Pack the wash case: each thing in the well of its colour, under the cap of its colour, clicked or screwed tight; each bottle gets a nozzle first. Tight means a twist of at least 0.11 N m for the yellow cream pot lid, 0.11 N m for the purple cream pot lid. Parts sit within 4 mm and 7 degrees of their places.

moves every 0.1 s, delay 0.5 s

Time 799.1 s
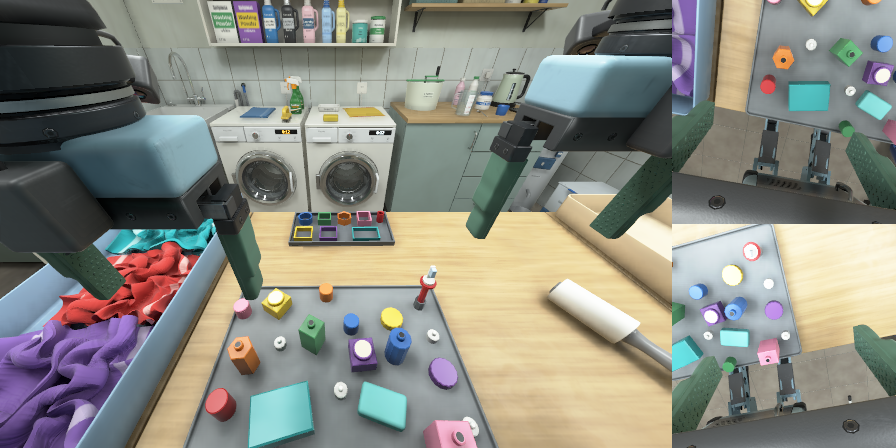C538 R546532295500600501600500501110e614503268 L466538282500600500600500499110e392504276 E500538

hold
R500497500e499507508 L500497500e501503504
R500490499e496516520 L500490499e504504509
R500482500e493514523 L500482499e506501511
R500476500501500500500e493499514 L500476500501500500500e507496510
R500474499e496484503 L500474500e507491507
R500477499e498478498 L500477499e505489505
R500479500e499478497 L500480500e505488504
R500484501499500500500e500480497 L500484501e504490503
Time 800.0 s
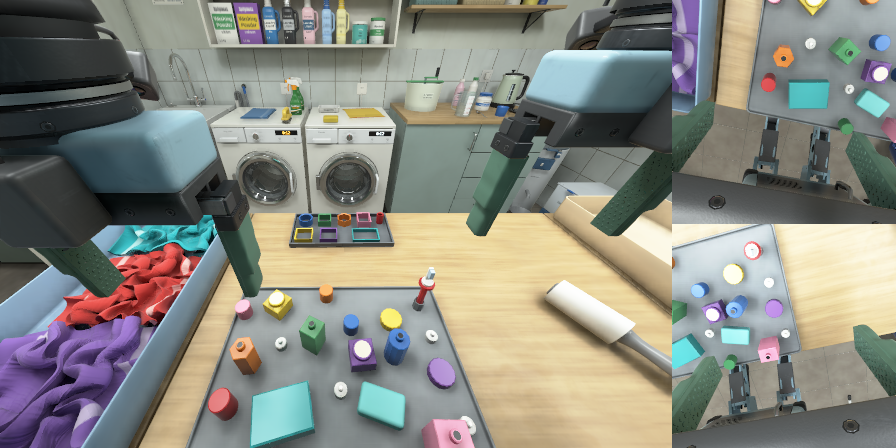C538 R546531295500600501600500501110e613509273 L466538282500600500600500499110e392508278 E500538

R500492502e501487498 L500492501499500500500e503496504
R500499501 Le501502503
L500501501
R500500500 L500500500
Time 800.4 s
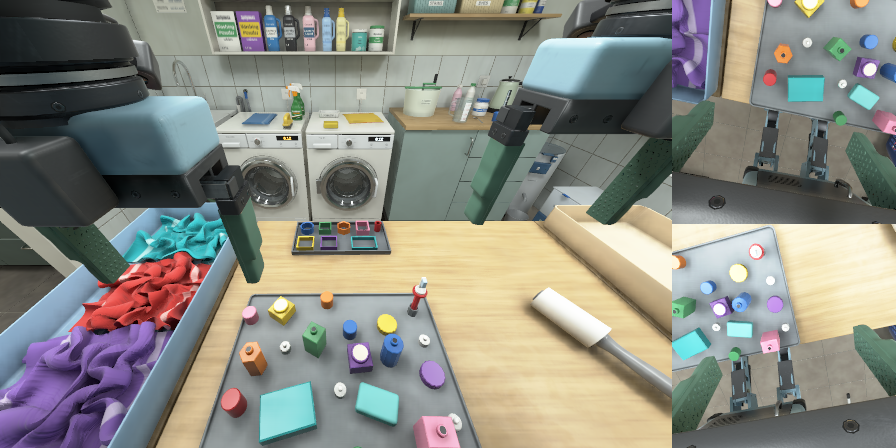C538 R546530298500600502600500501110e611514279 L466537285501600501600499499110e395514285 E500538

R500498500500500500500
hold
B499500498
B498502493
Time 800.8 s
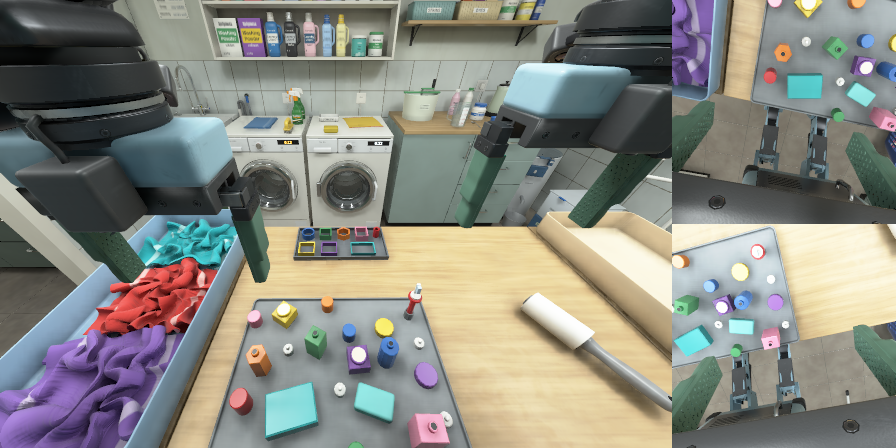C538 R546534300500600501600500501110e611514280 L466540287501600500600499499110e396518288 E500538

B496504484
B493505475
B490507468
B488509460
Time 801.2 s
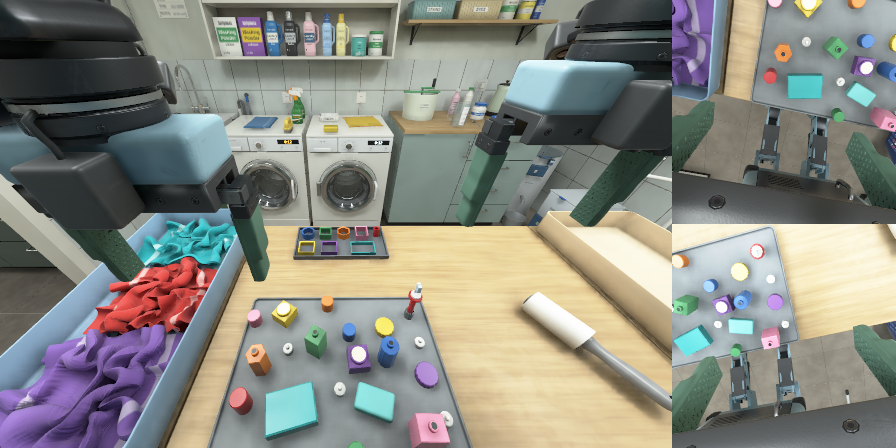C538 R546533300500600500600500501110e611515280 L466539287501600500600499499110e396518288 E500538

B487511453
B485512447
B483514440
B482515435
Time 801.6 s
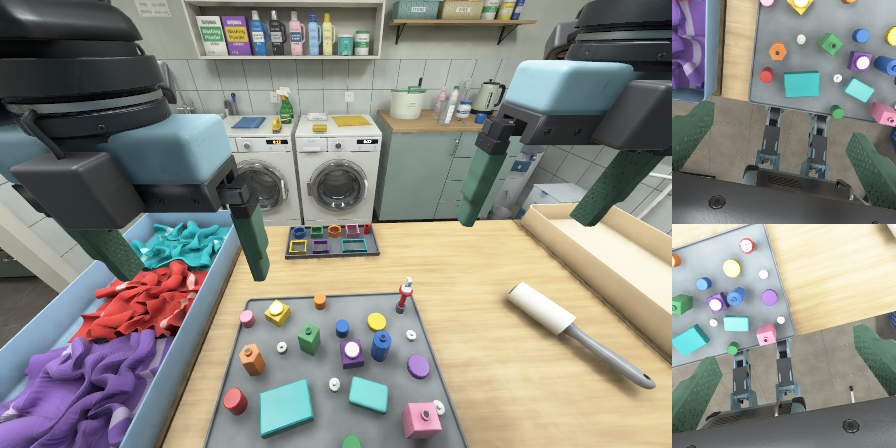C538 R546533300500600500600500501110e611515281 L466539287501600500600499499110e396518287 E500538

B481516431
B480517426
B479518423
B478519421
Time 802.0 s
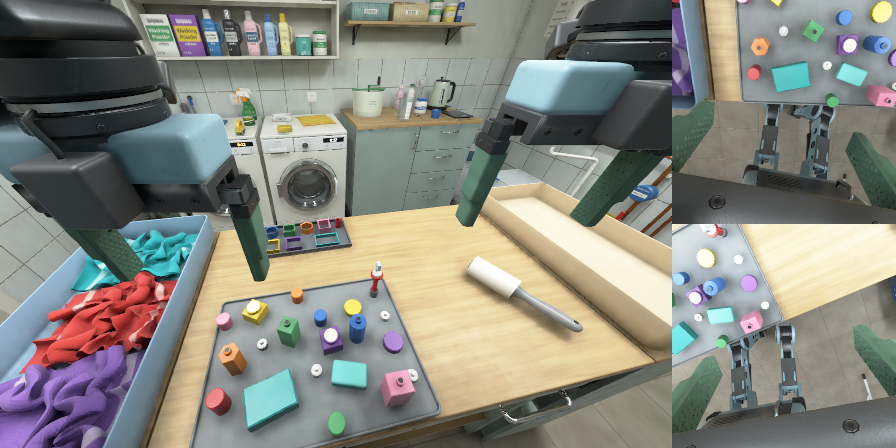C538 R546533300500600500600500501110e610515283 L466539287501600500600499499110e395518286 E500538

B478519420
B478519419
B478519419
B478518421
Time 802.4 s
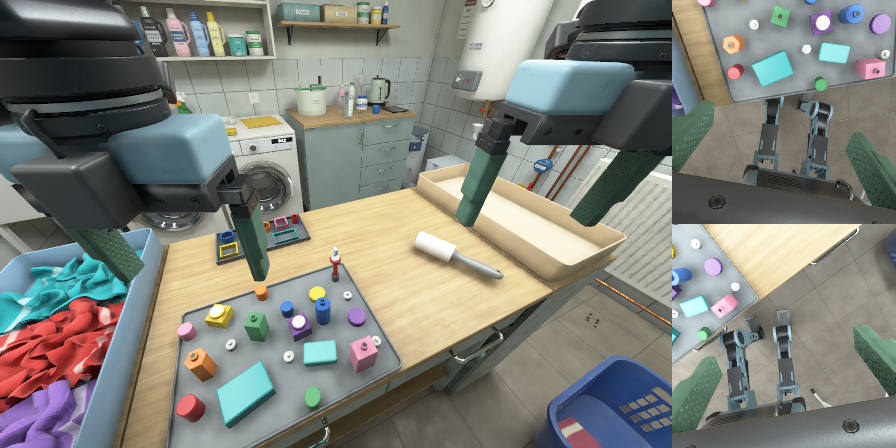C538 R546533300500600501600500501110e609515284 L466539287500600500600500499110e394518286 E500538

B478518422
B479518425
B480517429
B482515433
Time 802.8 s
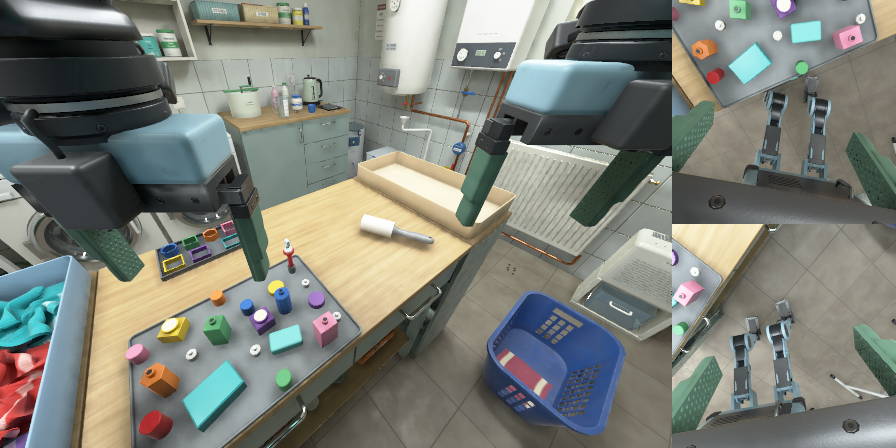C538 R546533300500600501600500501110e610515284 L466539287500600500600500499110e394518286 E500538

B483514439
B485513445
B486511451
B488509457
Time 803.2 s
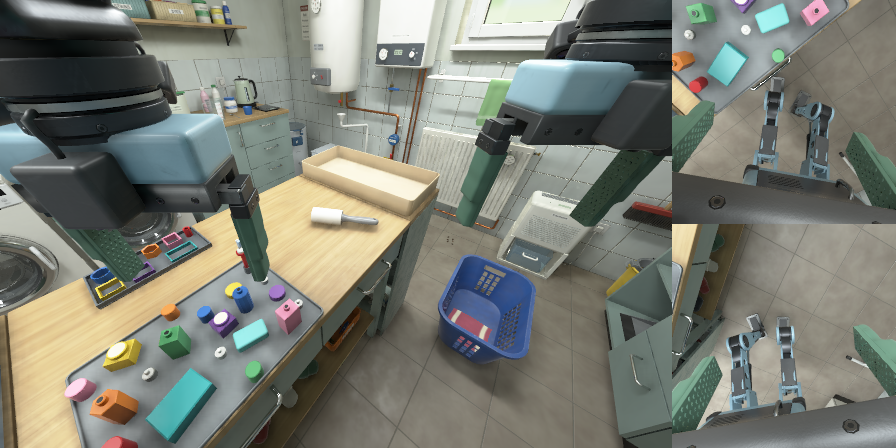C538 R546533300500600501600500501110e610515284 L466539287500600500600500499110e395518286 E500538

B490508465
B492506473
B495504481
B497502489
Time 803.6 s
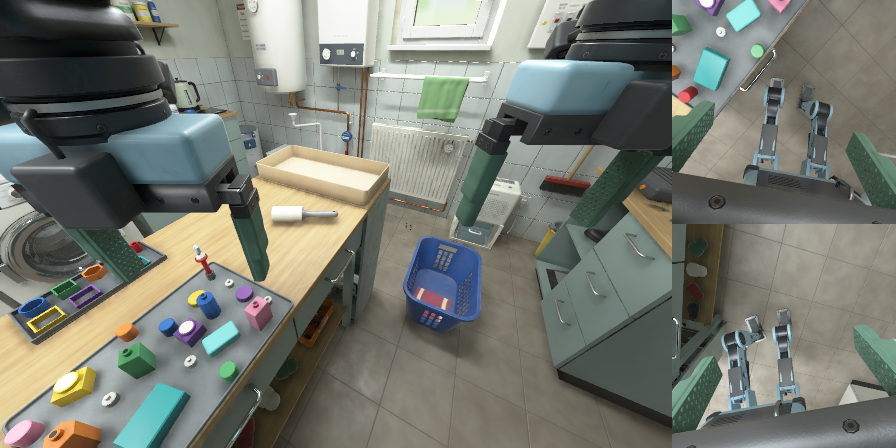C538 R546533300500600501600500501110e610515283 L466539287500600500600500499110e395518287 E500538

hold
hold
hold
hold
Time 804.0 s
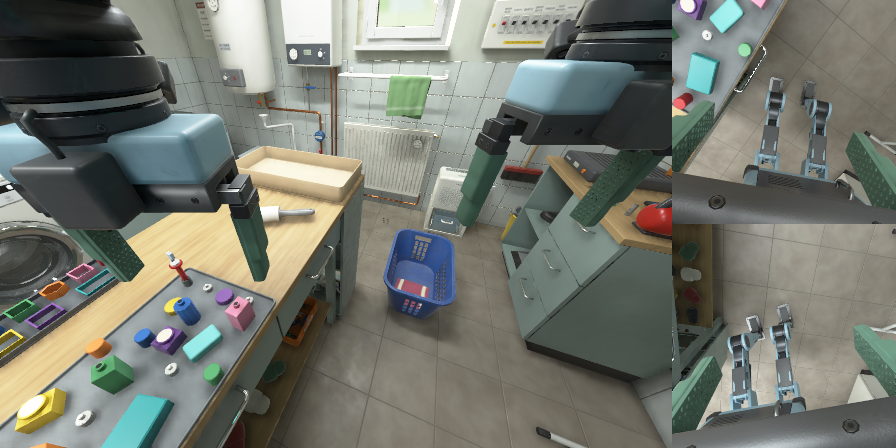C538 R546533300500600501600500501110e611515281 L466539287501600500600499499110e396518288 E500538

hold
E505500
E525500
E557500
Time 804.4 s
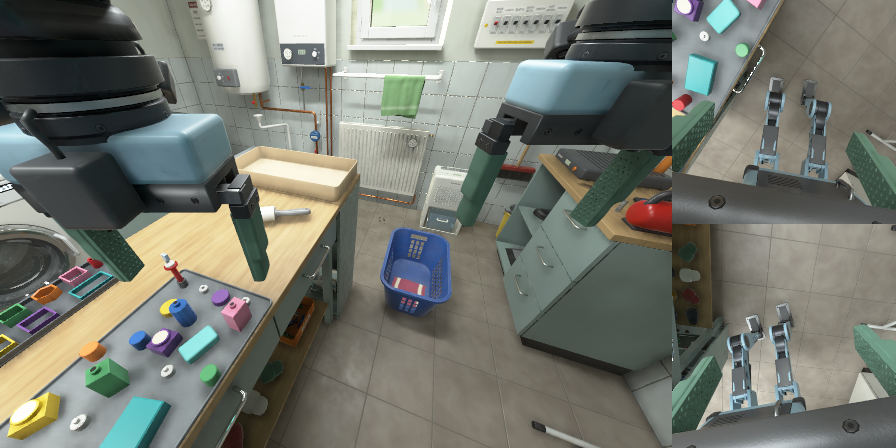C538 R546533300500600501600500501110e611515280 L466539287501600500600499499110e396518288 E500538

E590500
E615500
E626500
E620500
E598500
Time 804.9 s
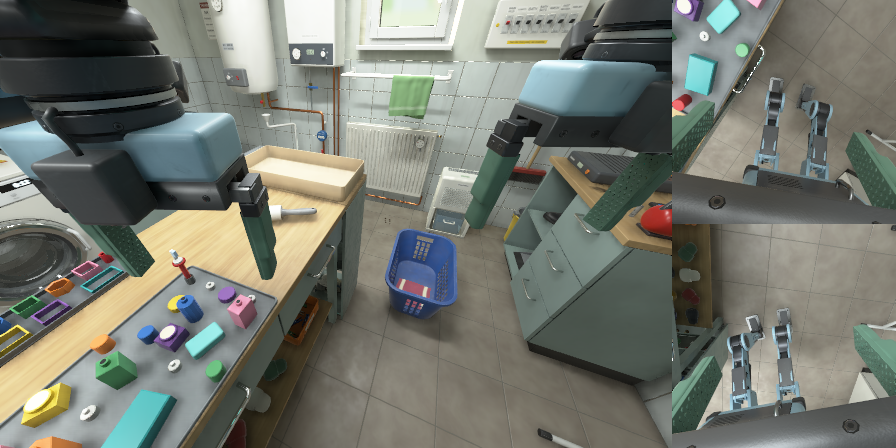C538 R550533297500600500600500495110e613515273 L469539289501600500600499494110e399518293 E503538

E562500
hold
hold
hold
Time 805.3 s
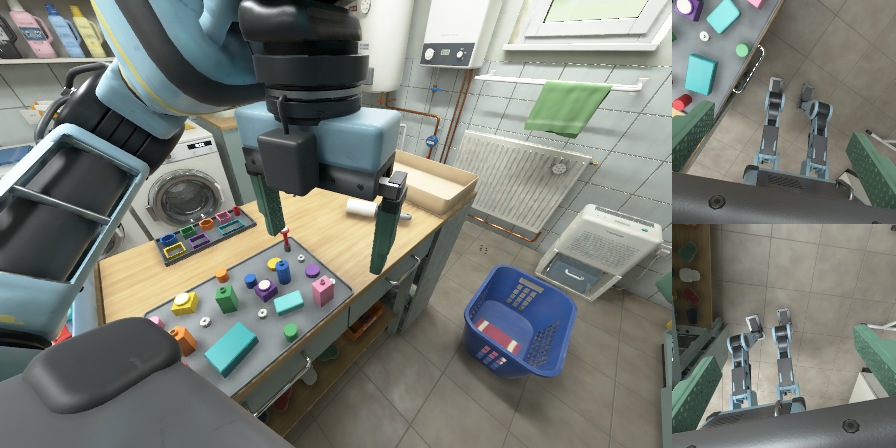C538 R574533266500600500586500449110e619515215 L499539296501600500585499448110e439518333 E531538

hold
hold
hold
L499502507500499500460e491498502
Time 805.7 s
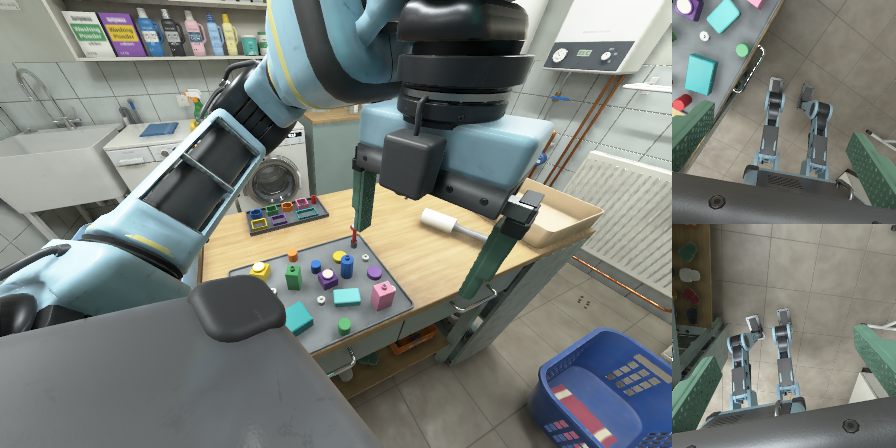C538 R580533244500600500569500428110e610515183 L516539293501600500568499427110e469518345 E547538

L497506516500499500460e480496504
L494515529500498500460e465497507
L491524540500496500470e455500508
L490531548500495500500e453505507
L489535551500495500500e459516507
L489537551500496500500
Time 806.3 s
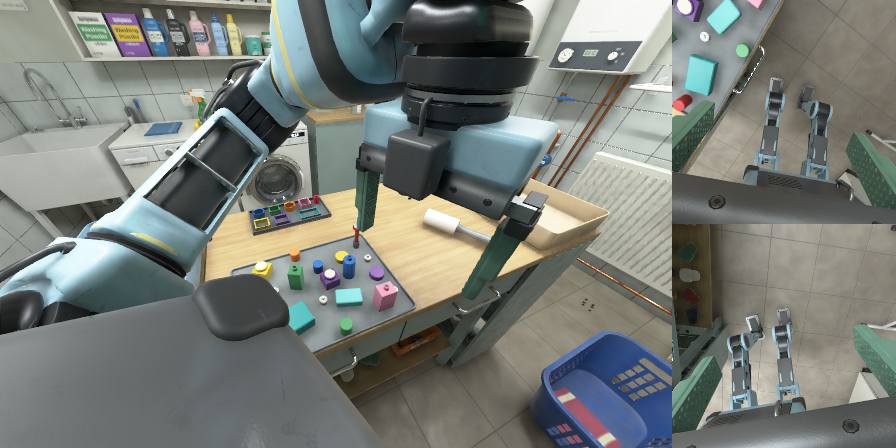C538 R580533243500600500569500427110e609515182 L517540295500600500568500427105e468518346 E547538

L490539551501496500500
L490539549501495501500
L491538545501495500500
L492535537501497500500
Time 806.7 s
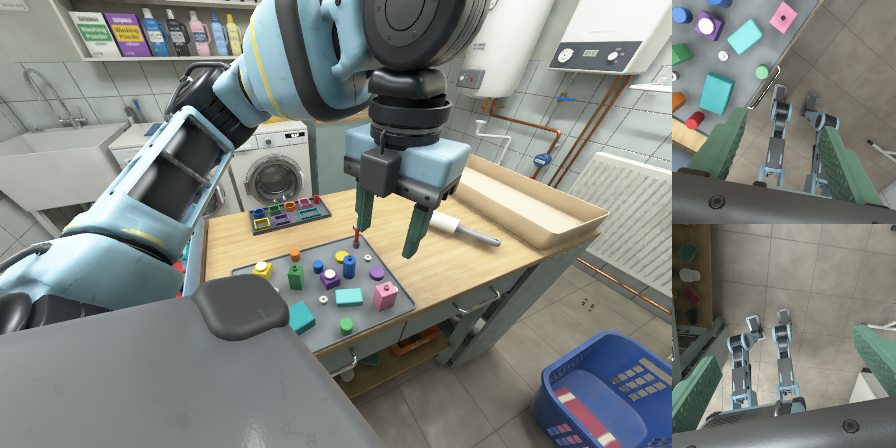C538 R581533243500600500569500427110e610515182 L514549311500600500572500430060e450518349 E547538

L494529529501498500500
L497522518500498500500
L499514509
L500507504e498499500
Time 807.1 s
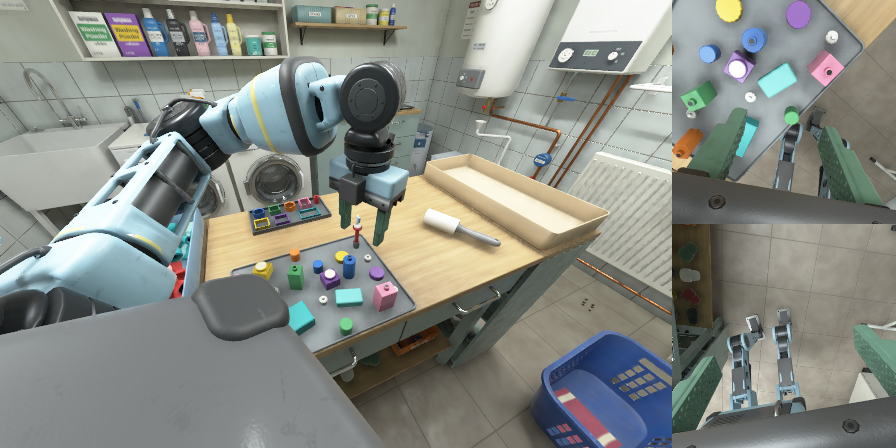C538 R581533243500600500569500427110e610515182 L509566333500600500576500435060e436530351 E547538

L500502501
hold
hold
L501507501500501500485
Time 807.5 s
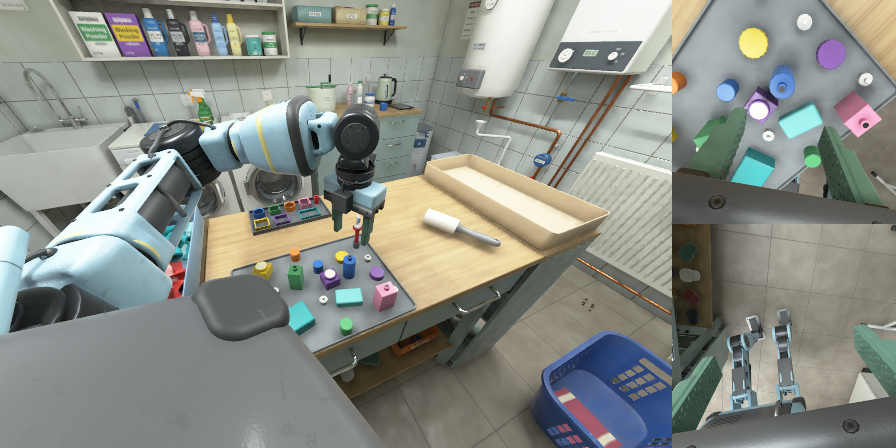C538 R581533243500600500569500427110e610515182 L507579346500600500579500439060e430537351 E547538

L501517503
L501533503500502500500
L501544503
L500546502500501500500
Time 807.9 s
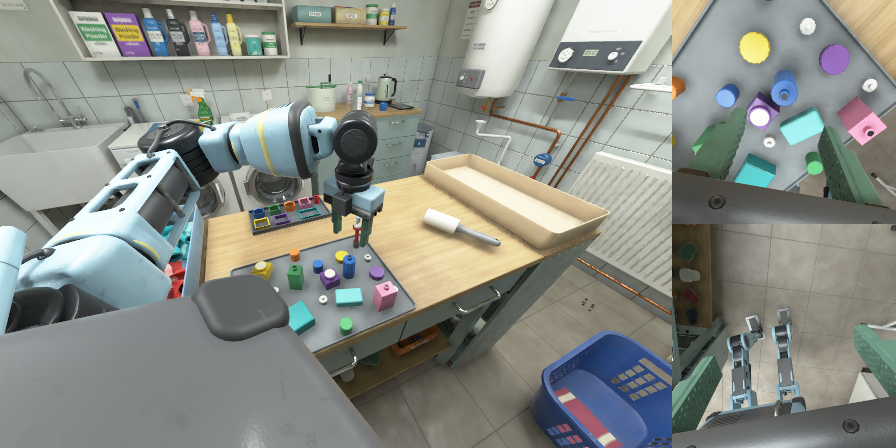C538 R580533243500600500569500427110e609514182 L507581347500600500579500439060e430537351 E547538

L500541501500501500500
L500530500e501508500
L500518500e501502500
L501508500
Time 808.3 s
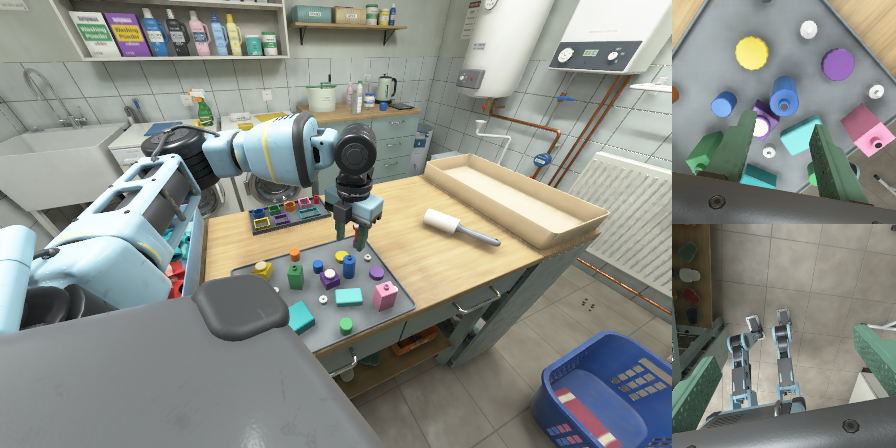C538 R580533243500600500569500427110e609514182 L507589348500600500578500437045e430540351 E547538

L500503500
L500500500
hold
L500500500500500500480
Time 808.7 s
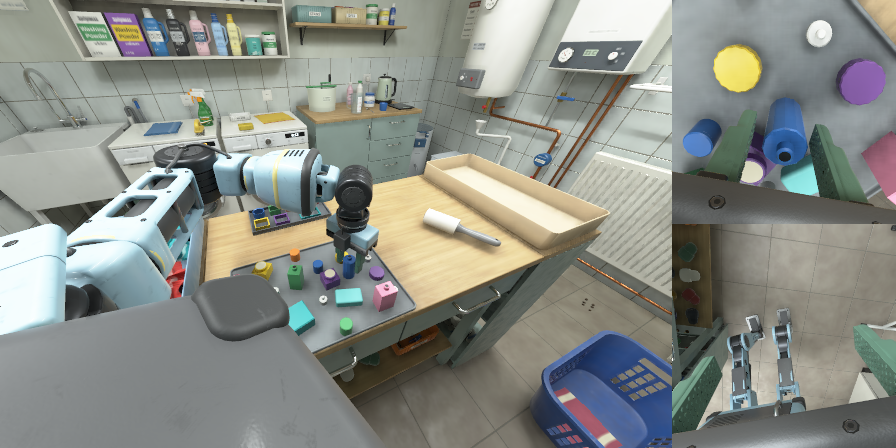C538 R580533243501600500569500427110e610514182 L507606349500600499577500436045e430546352 E547538

hold
hold
hold
hold
L500500500500500500494
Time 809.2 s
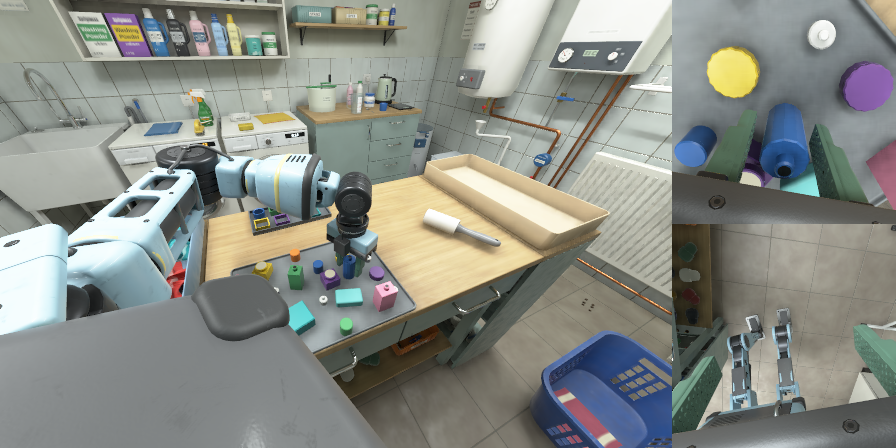C538 R581533243500600500569500427110e610515182 L507609349500600500577500436045e430546352 E547538

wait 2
L499492501
L497483503
L488473511
L477467520500499500500
L465469530
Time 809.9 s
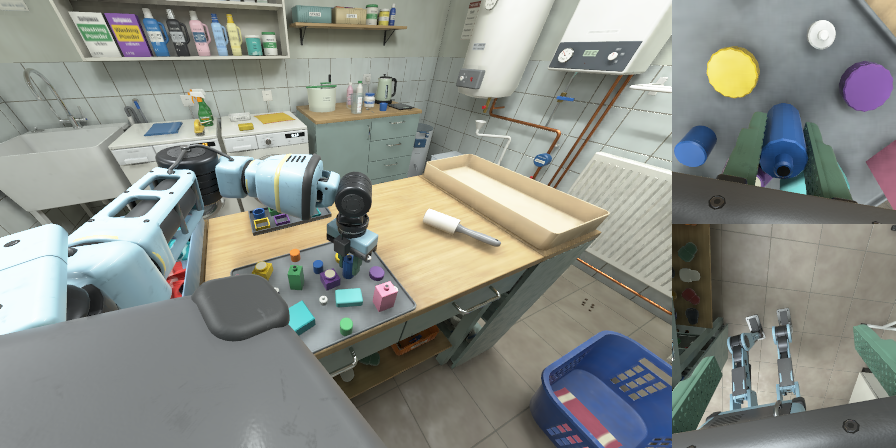C538 R581533243500600500569500427110e610515182 L507609349500600500577500436030e430546352 E547538

L457476537499499500500
L453484541499498500500
L453490542
L452494542500498501500
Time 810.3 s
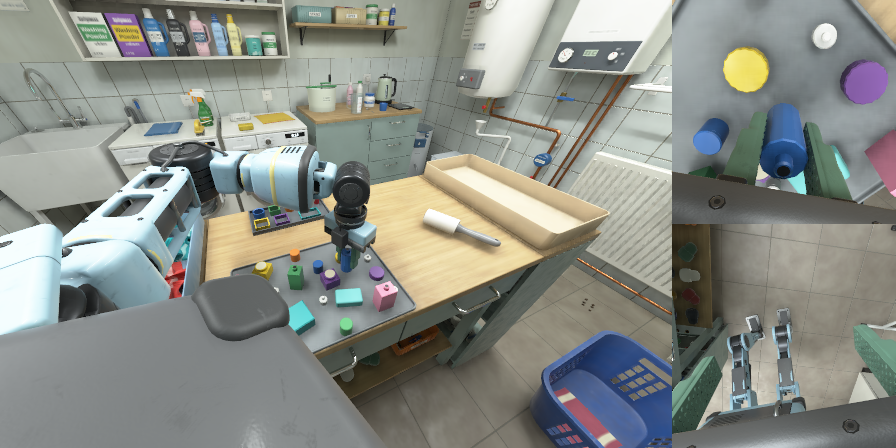C538 R581533243500600500569500427110e609515182 L505602351500600500577500436030e427544351 E547538

L452497542
L452501542501499500500
L452503542501499500500
L452505542501498501500
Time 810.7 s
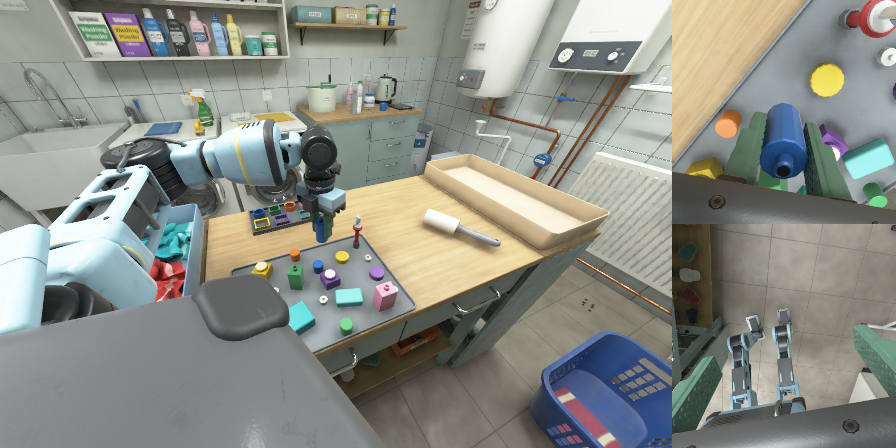C538 R581533243500600500569500427110e610515182 L488591366501600499578498438030e413543346 E547538

L452508542
L454511541500499500500
L456513539500499500500e506499504
L463516533501499501500e508498506
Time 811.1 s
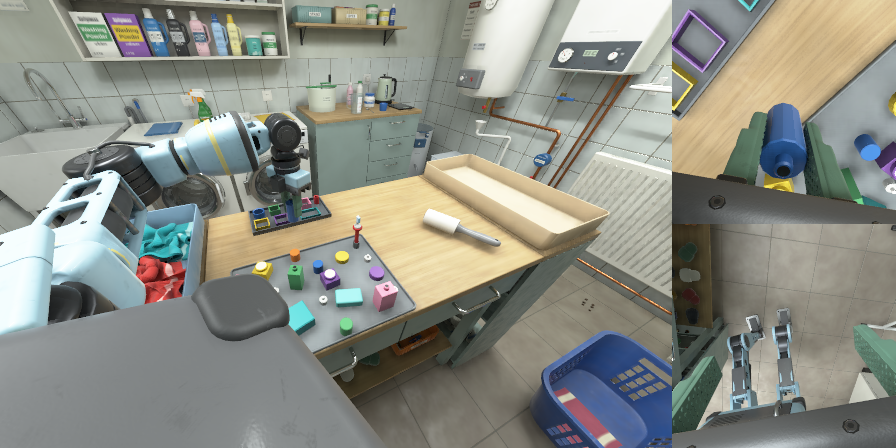C538 R581533243500600500569500427110e610515182 L466589385501600499580498440030e403544341 E547538

L471516526
L482515517501499500500
L491513509
L497508504
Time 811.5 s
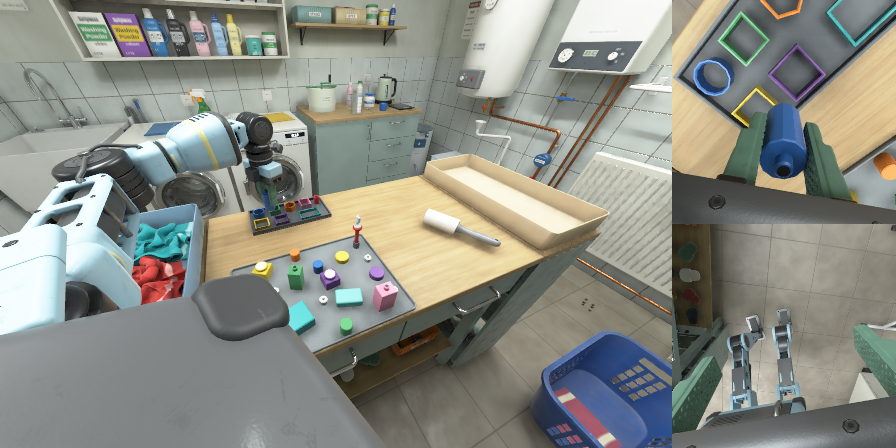C538 R581533243500600500569500427110e610515182 L445593403502600499581498441030e401544340 E547538

hold
hold
L501500500
hold
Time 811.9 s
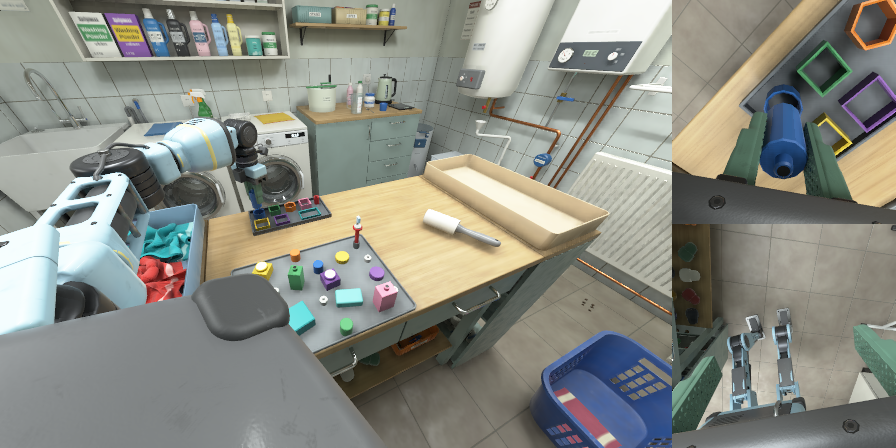C538 R581533243500600500569500427110e610515182 L432600415502600499582498443030e405545342 E547538

hold
L503502497501501500500
L505505494
L503508495
L501511498
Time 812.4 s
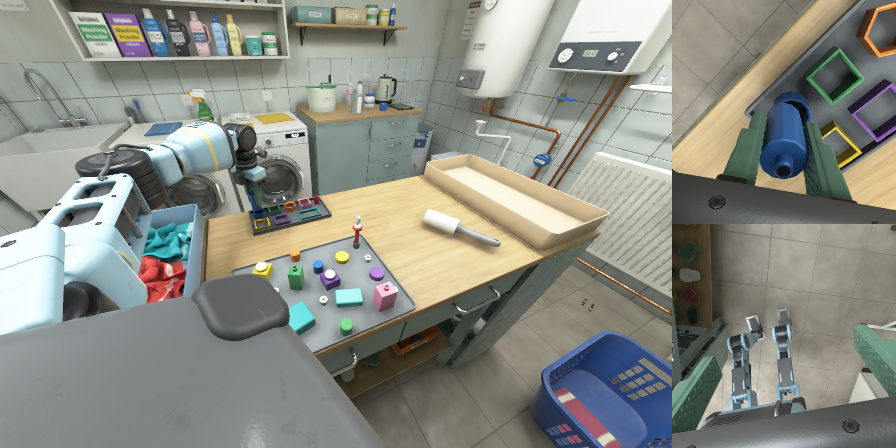C538 R581533243500600500569500427110e610515182 L431602416502600500582499443030e406545343 E547538

L500512500
L500511500
L500508500
L500504500
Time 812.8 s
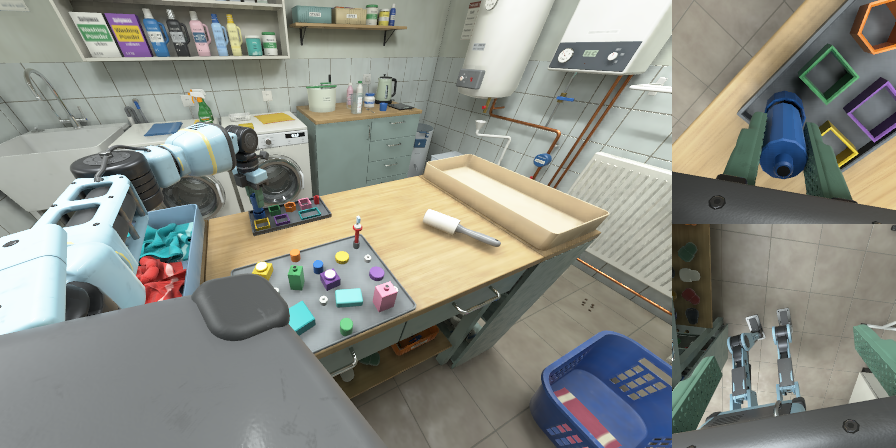C538 R581533243500600500569500427110e610515182 L433603415502600501582499442030e404545342 E547538

hold
hold
L500500500500501500513
hold
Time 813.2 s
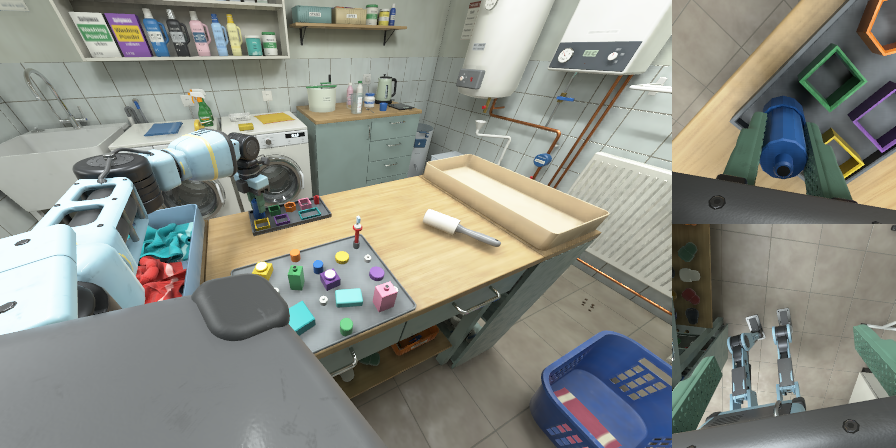C538 R581533243500600500569500427110e610515182 L433608414502600500582499442030e404546342 E547538

hold
hold
L500499500
L500494500
L500485499
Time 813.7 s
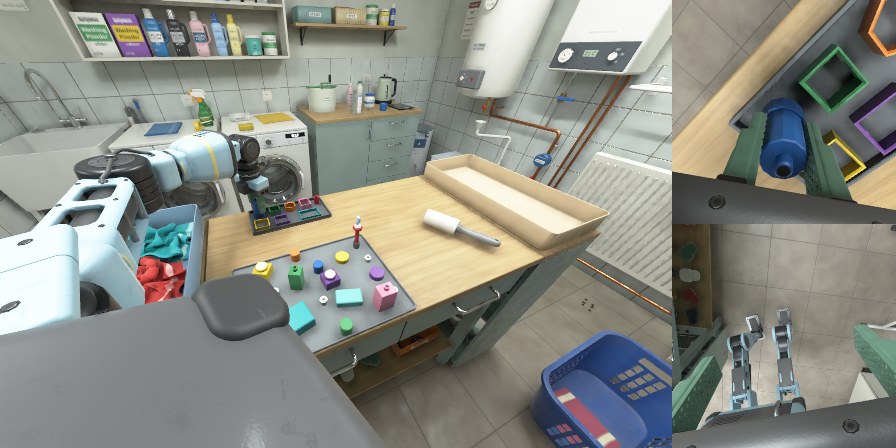C538 R581533243500600500569500427110e610515182 L433609414502600501581499442030e404546342 E547538

L501472498
L504462493500502500500
L514465477500509500500
L524473461499515500500
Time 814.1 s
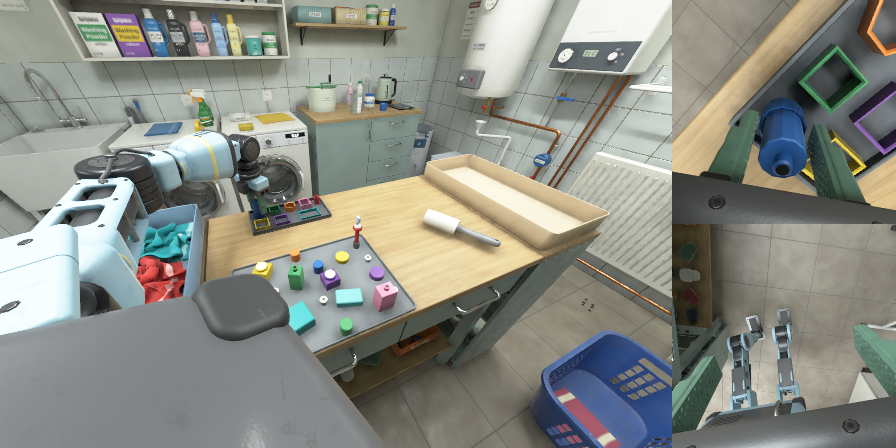C538 R581533243500600500569500427110e610515182 L433608414502600500581499441043e404546342 E547538

L528481452499519500500
L529487449499520500500
L530491448499520500500
L531493448499520499500
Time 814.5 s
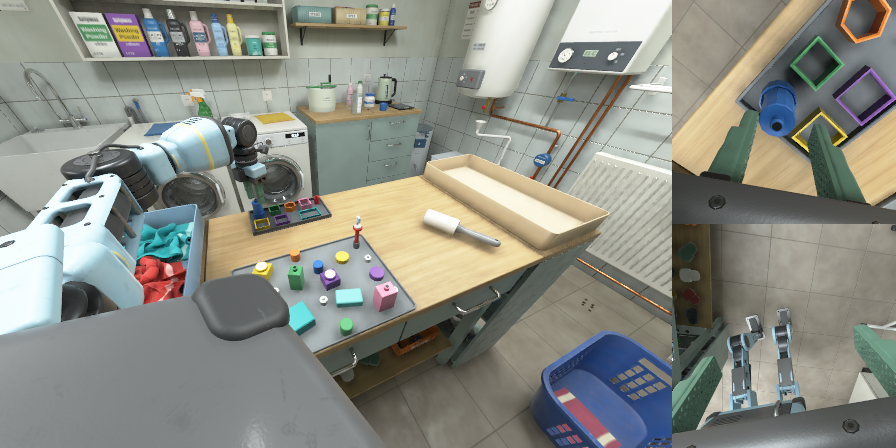C538 R581533243500600500569500427110e610515182 L434595412502600501579499439043e403545341 E547538

L531495447499521499500
L531498447499521500500e498502498
L531500447498521500500e502502502
L531501447498520500500e506500505
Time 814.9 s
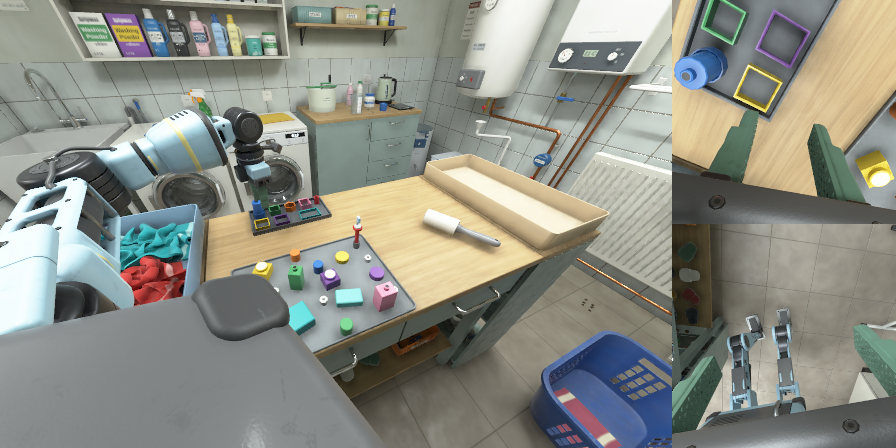C538 R581533243500600500569500427110e610515182 L446587391501600501559500419043e394544335 E547538

L530504449499520499500e509499507
L528508453499518499500
L522511461498515500500
L517513471498511500500
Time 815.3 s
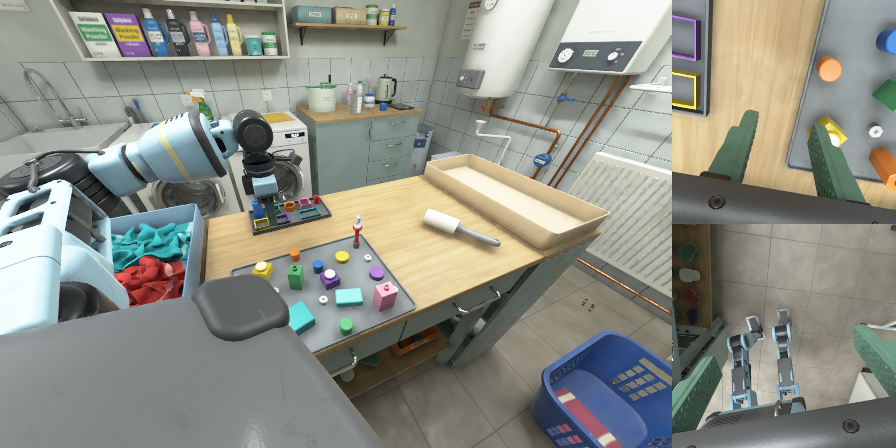C538 R580533243500600500569500427110e609514182 L459585367501600501531500405043e391543332 E547538

L510512483499507499500
L504510492
L501506497
hold
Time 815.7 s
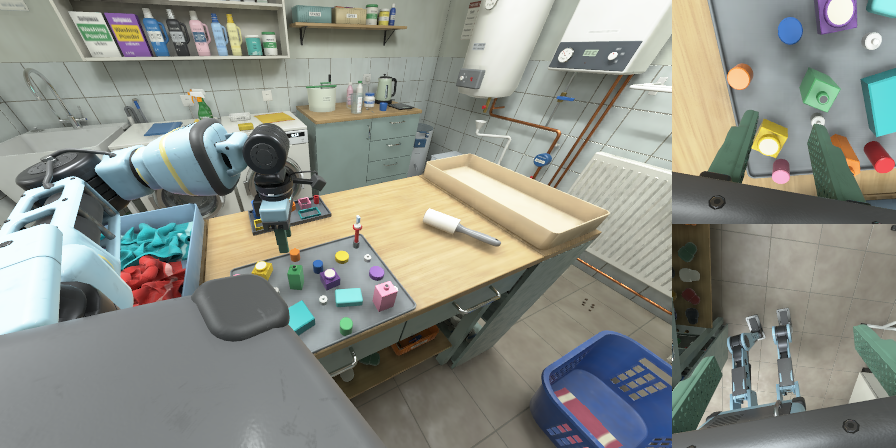C538 R580533243500600500569500427110e609514182 L471587346501600500504500400043e394543335 E547538

hold
hold
L501505500500504500500
L501511501500507500500
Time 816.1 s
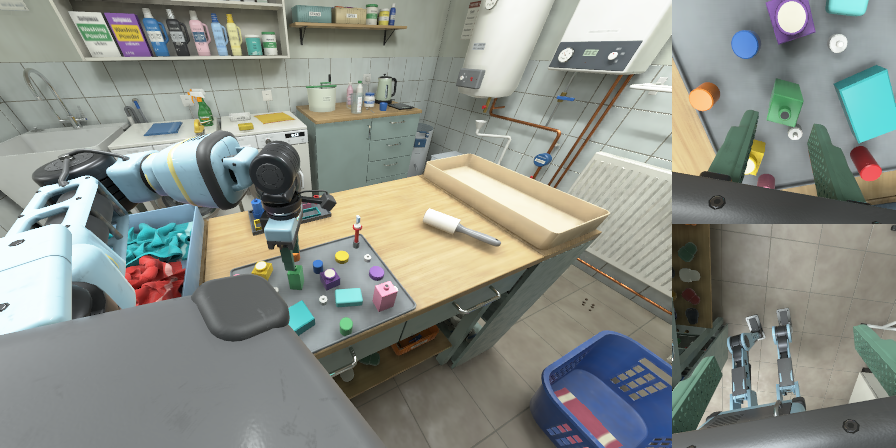C538 R580533243501600500569500427110e609514182 L475592340501600499495499400043e397544337 E547538

L501519501
L500525500
L499525499
L499520499
L500513500
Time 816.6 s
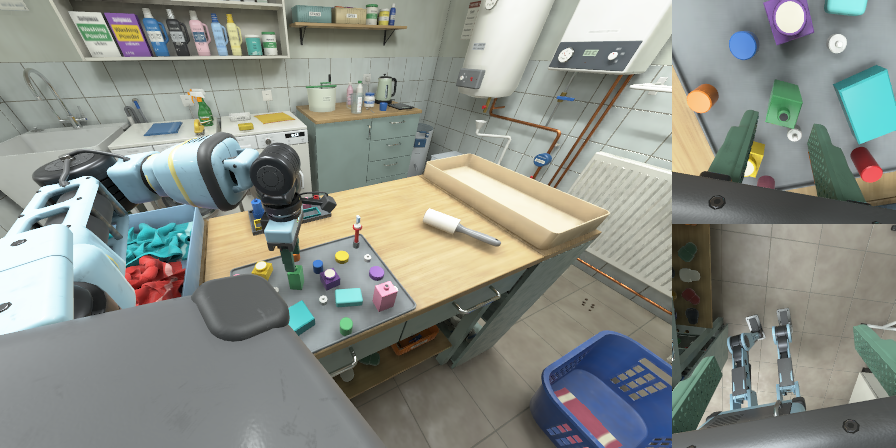C538 R580533243501600500569500427110e609514182 L475593340501600499493499400043e397544337 E547538

L501507500
L500504500
hold
hold
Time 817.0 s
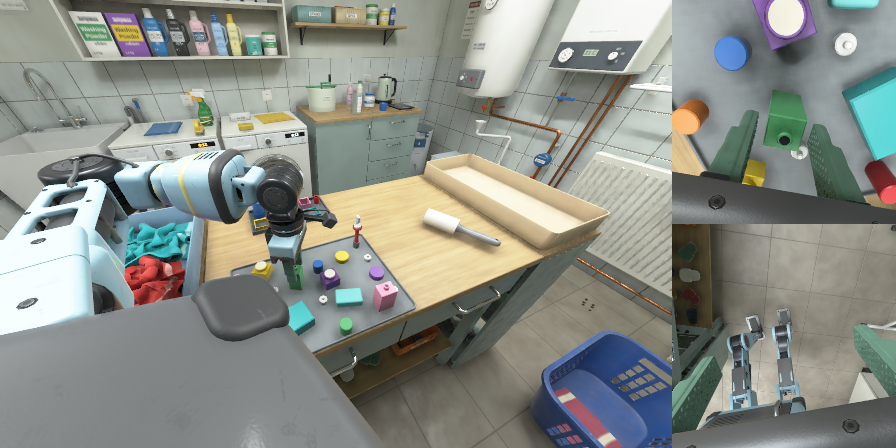C538 R580533243500600500569500427110e609514182 L475602340501600499489499401043e397545337 E547538

hold
L500499500500500500480
hold
L500500500
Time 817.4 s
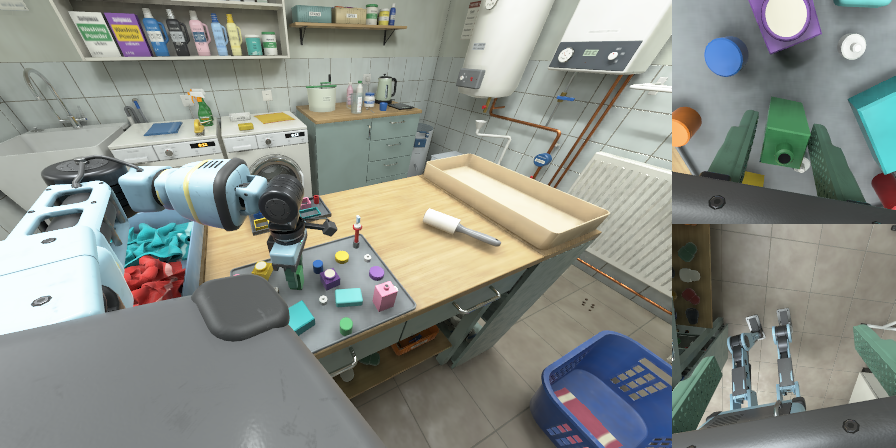C538 R580533243500600500569500427110e609514182 L475607340501600499489499401043e397546337 E547538

hold
hold
L500500500500500500493
L500500500500500500504
hold
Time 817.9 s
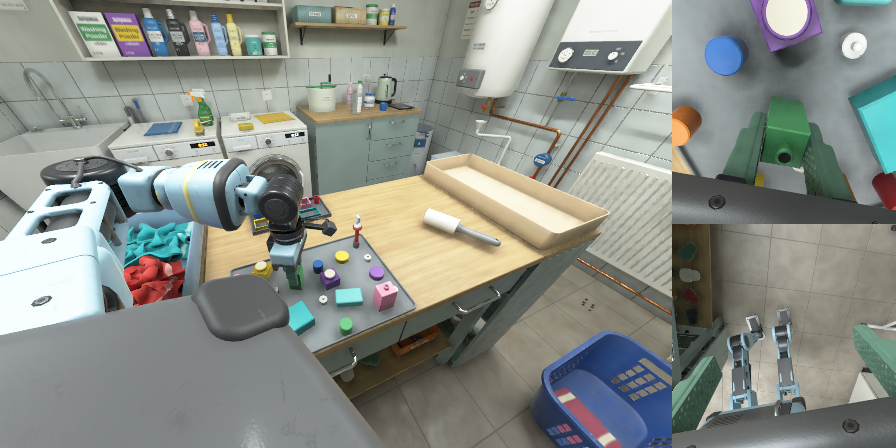C538 R580533243500600500569500427110e609514182 L475606340501600499489499401029e397546337 E547538

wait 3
L500493502
L498485506500499500500
L493476519500497500500
L488471533500494500500
L483473545500491500500
L479478554500490501500
L478483558501490501500
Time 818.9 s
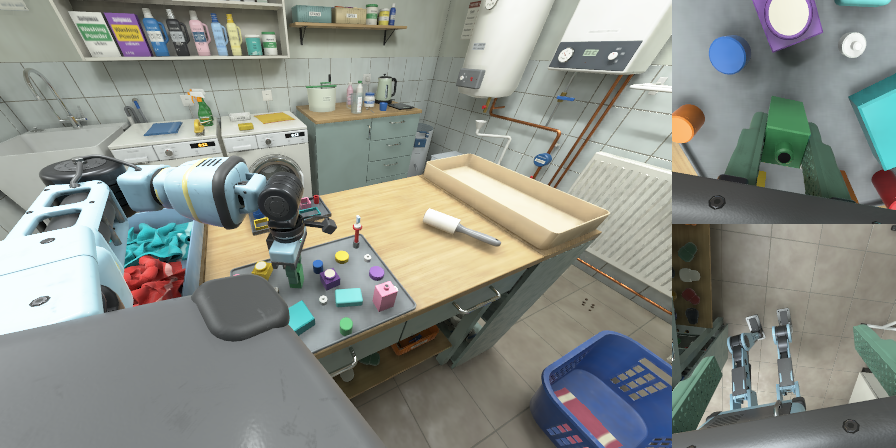C538 R580533243500600500569500427110e609514182 L475604341501600499489499401028e397546337 E547538

L478487559501489500500
L477492559501489500500
L476495560501489501500
L477499560501489501500
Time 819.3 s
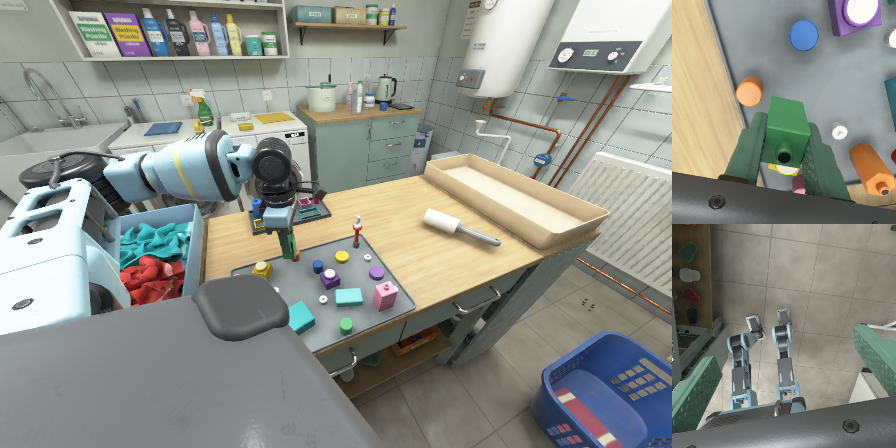C538 R580533243500600500569500427110e609514182 L469593357502600498500498400028e394544335 E547538

L478503559501489501500e520499515
L479508556502489501500
L480512553502490500500
L484519542501493501500
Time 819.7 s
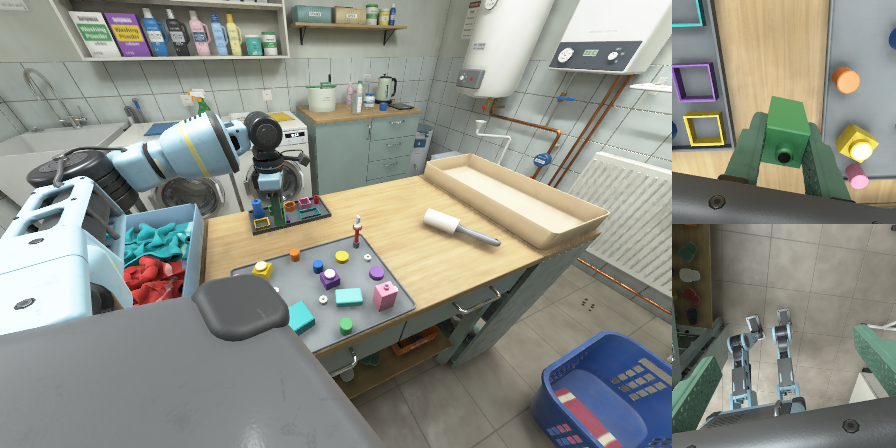C538 R580533243501600500569500427110e609514182 L459587383502600499516498401028e396544336 E547538

L489522530501495501500
L494520518502497501500
L497515508
L500508502
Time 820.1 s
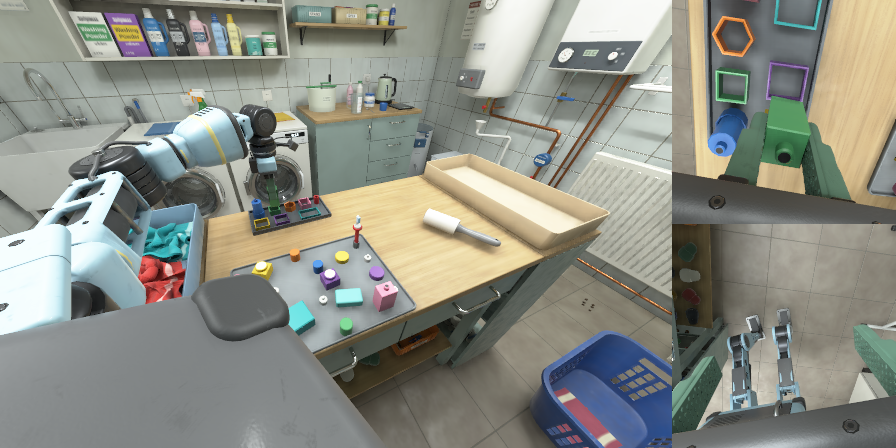C538 R580533243501600500569500427110e609514182 L449589408502600499532498405028e405544342 E547538

L500503500500500500500
hold
hold
L500502500
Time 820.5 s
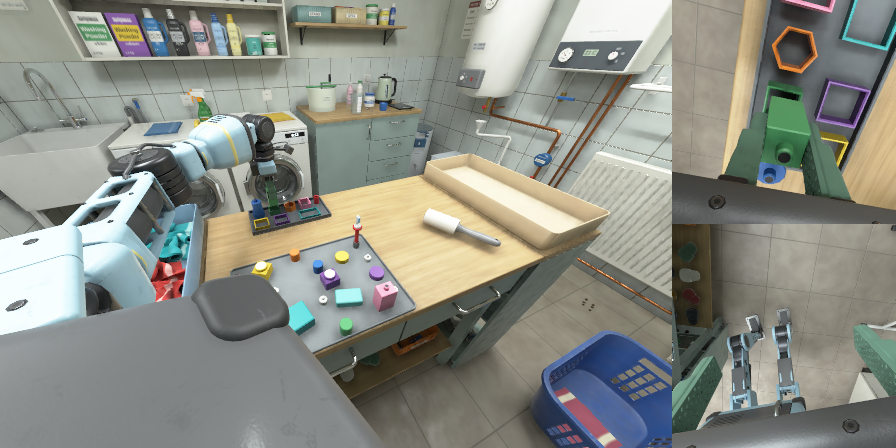C538 R580533243500600500569500427110e609514182 L445598419502600500538499408028e415546347 E547538

L500505499
L500509499
L500512500
L500513500
